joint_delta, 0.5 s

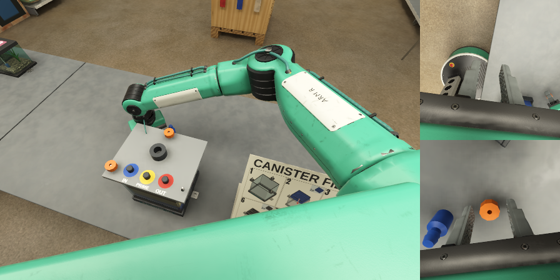R joints 81 -1 -107 73 86 -71 -121, 573 113 20, 0 -1 -100, -30 95 -1, 46. L joints 111 92 -92 119 -81 107 -90, 401 504 317, -1 0 -100, 88 -48 -1, 28. Torso joints 657. Base. Camera 125 -11 636, 55 -11 -83, -19 -98 0

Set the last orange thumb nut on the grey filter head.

R499498495498502505500472 L500500500500500501500500 B500500500
